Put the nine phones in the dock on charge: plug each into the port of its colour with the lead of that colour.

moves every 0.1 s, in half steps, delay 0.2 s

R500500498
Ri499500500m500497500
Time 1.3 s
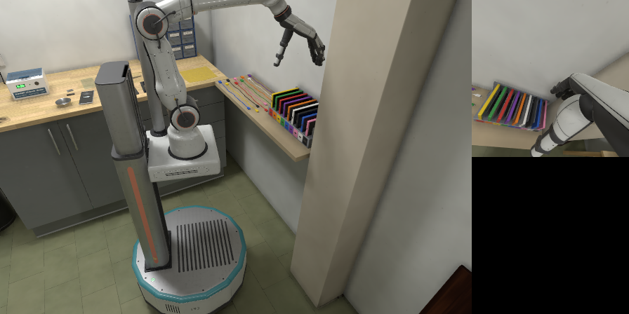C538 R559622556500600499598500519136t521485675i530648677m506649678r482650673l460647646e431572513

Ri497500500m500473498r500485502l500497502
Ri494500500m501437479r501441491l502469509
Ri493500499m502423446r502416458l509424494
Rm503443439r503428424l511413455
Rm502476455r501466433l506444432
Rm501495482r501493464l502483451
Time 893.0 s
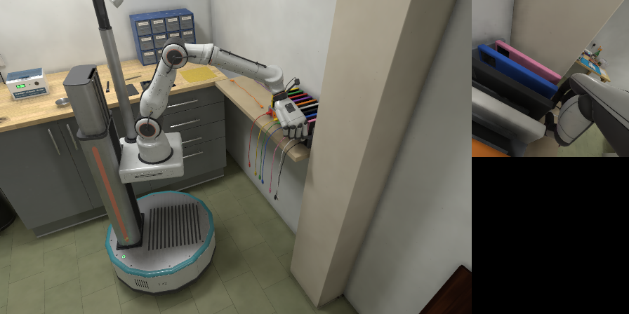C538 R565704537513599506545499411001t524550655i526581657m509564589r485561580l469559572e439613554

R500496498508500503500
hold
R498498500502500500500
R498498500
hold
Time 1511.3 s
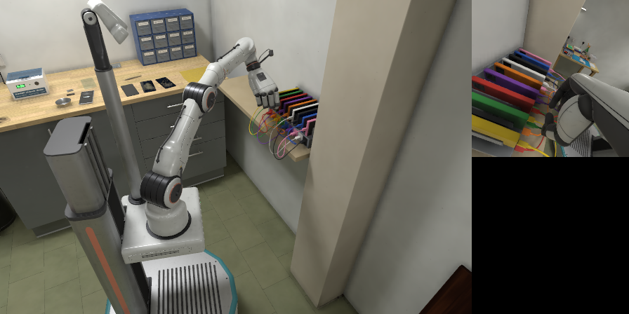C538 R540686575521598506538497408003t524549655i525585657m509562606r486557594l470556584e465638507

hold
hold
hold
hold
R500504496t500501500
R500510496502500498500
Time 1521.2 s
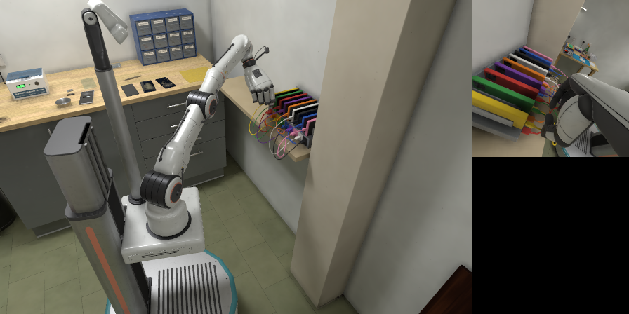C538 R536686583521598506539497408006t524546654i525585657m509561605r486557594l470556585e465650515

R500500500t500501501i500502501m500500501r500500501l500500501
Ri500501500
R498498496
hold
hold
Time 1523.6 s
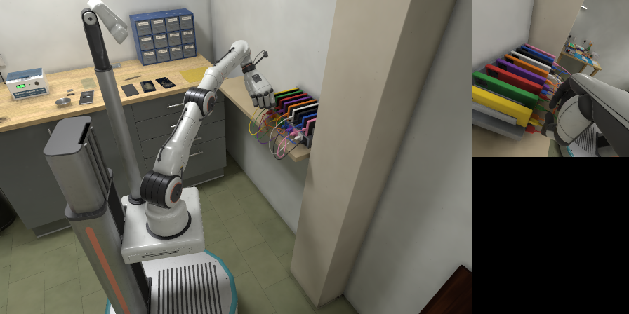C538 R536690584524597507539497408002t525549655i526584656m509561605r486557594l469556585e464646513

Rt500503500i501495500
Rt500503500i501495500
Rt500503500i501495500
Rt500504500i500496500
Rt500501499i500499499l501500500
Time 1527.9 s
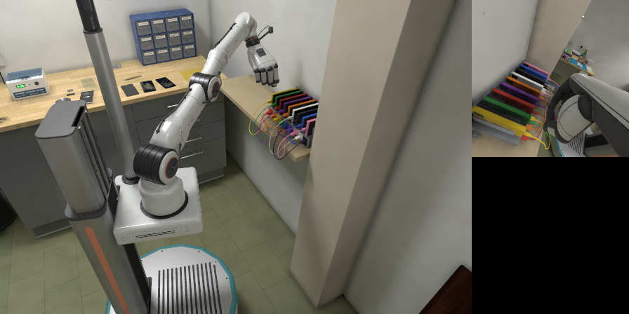C538 R538662584519598505539497408000t524557654i527575656m509563596r486559586l469557577e468634520

hold
R498504494t500499500i500501500m500500502r500500502l501500502e496484496
R496512494498500498500t500495500i499506500m500499505r500498504l501498503e491466489
R492526495498500496500t500491500i499510500m500499507r500499507l501498504e485454485
R488542497496500494500m500500507r500499506l501498504e483458485
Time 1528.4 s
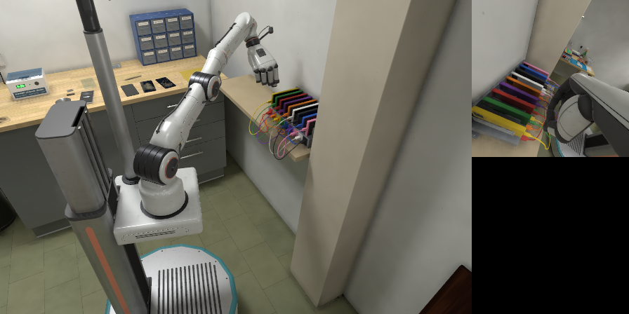C538 R538663584519598505539497408000t524557654i527576656m509562597r486559586l470557578e468632519

R488560495496500494500m500500503r500500503l500500503e483470491
R488566497496500494500m500500502r500500502l500500502e486482497
R490562495496500494500m500500501l500501502
R494552497496500494500
R498540498
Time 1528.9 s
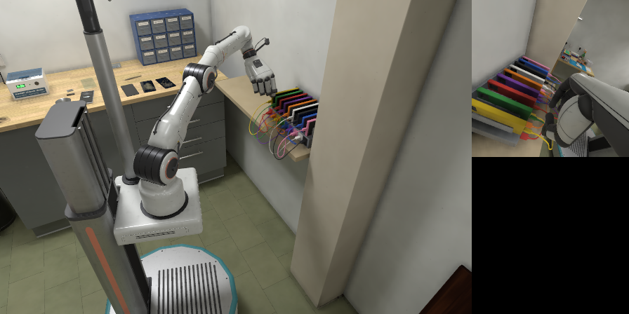C538 R536676583523597501539492408004t524548654i526586656m509562604r486557593l470555583e464623516

R500528500
R500516498
R502510498
hold
hold
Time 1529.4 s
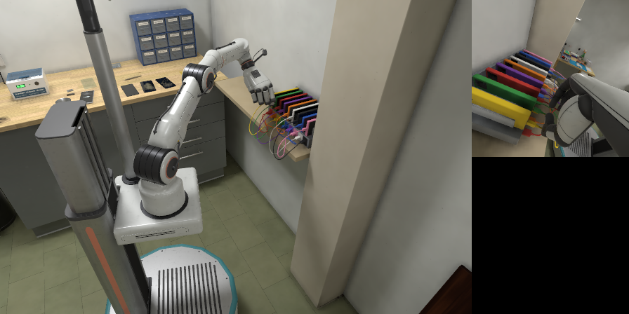C538 R536687584525597499538489408004t524548654i526586656m509562605r486557594l470556585e464624517

hold
hold
hold
R498506496502500498500i499501500
R500512498502500496500t501503499i500499499m500500499r500500499l500500499
R500516498502500496500t501501500i500500501m500500501r499500500l500499500
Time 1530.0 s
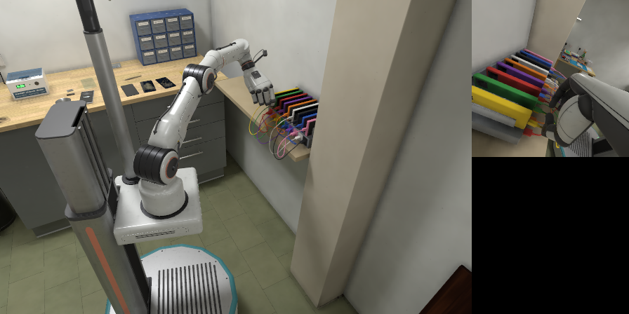C538 R536687584525597499539489408004t524548654i526586656m509562605r486557594l470556585e464624517

R500514498502500496500t500502499i500499499m500500499r500500499l500500499
R498506498t501505498i501496498m500500496r500500496l501501497
R498500498t501508497i501492496l501501496
Rm500500495r500500496l501501496
Rt499500502i499500502m500500504r500500503l500499503
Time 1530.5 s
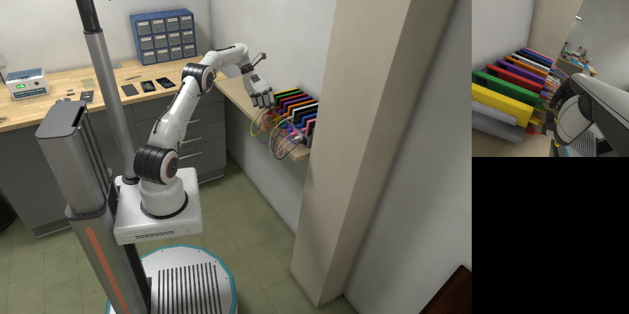C538 R536691584528596500538489408000t525552653i526583655m509562602r486557591l470556582e463623517

Rt499499503i500500503
Rt499500503
Rt499503501i500496501
Rt499504500i500495500
Rt499504500i500495500
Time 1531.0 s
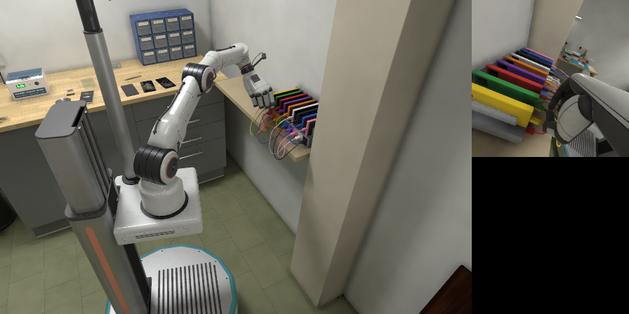C538 R537691584528596500538489408000t525555654i526580656m509562605r486557593l470555584e464623517

Rt500504500i501495500
Rt500504500i501495499
Rt500500499i501494498
Rt500503498i500496498
R500498498502500502500t500506496i501493496m500500497r500500497l500501498
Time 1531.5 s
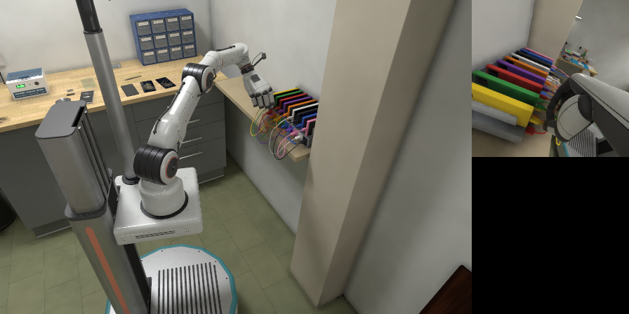C538 R537691584528596500538489408000t525558656i527576658m509562605r486557593l470555584e464623517

R500494498502500504500t501511495i502491494m500499495r500500496l501501496
R500490498502500506500i502490494r500500496
R502488498505500508500m500500495r500500496l501501496
R504490500505498510500m500500495r500500496l501501497
R506492500503498508500r500500496l501501497
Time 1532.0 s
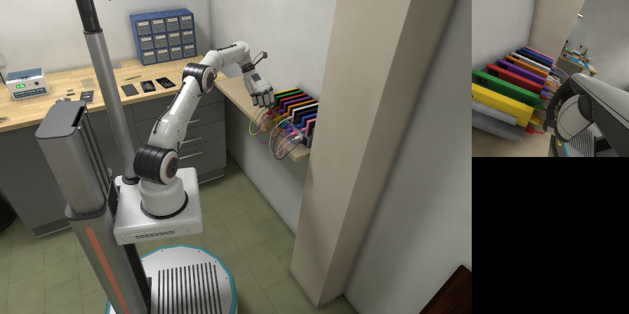C538 R537690584525597502538492408000t525558655i526575658m509561601r486557589l470556581e464623516

R506496500500500504500m500500496r500501496l500501497
R508498501500500502500m500500496r500501496l500501497
Rm500500496r499501496l500501497
Rm500501496r499501497l500501497
Rr499501497l500501497
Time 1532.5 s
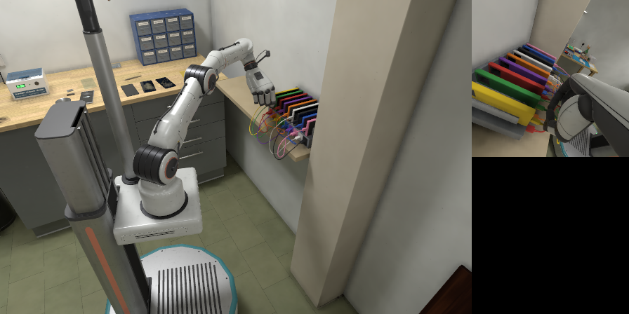C538 R537689585519598503539495408000t524558655i526575658m509561594r486558583l470558576e466625516

Rm500502498r500502498
Rm500502498
Rr500502499
Rr499502499
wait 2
R502496496t501509495i502491494m500500501r500500501l500500501
R498496494t501502497i501498496m500500503r500497504l501499502
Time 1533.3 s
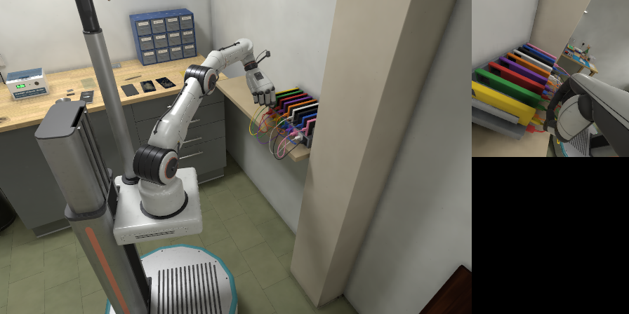C538 R537690585519598503539495408000t524558655i526575658m509564589r486561579l469559572e466625517

R498496494t500494499i500506498m499499509r501495508l501497506
R498496496t500491499i499508499m499498509r500497512l501497510
R498494496t500491501i499508501r500499510
R498492496t500495501i499504501m500500503r500501505l501499505
R496488496m500500503r500500503l500500502
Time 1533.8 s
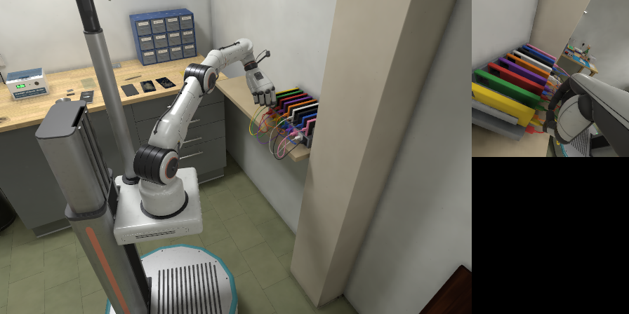C538 R537689584520598503540495408000t525554654i526580656m509563597r486556587l469556578e466624516

R494482497m500500503r500500501l501499502
R494482498m500500503
R494486502m500500503
R487486513498500498500m500500503
R482484522496500494500m500500503
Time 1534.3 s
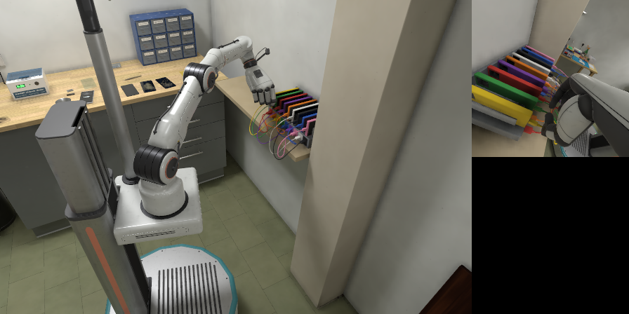C538 R536686584520598503540495408003t525549655i525585657m509562601r486557594l470555585e465623516

R480492528493500493500
R482502528495500492500
R488514521498502494500
R495518508e502572524
R498518502e501546512
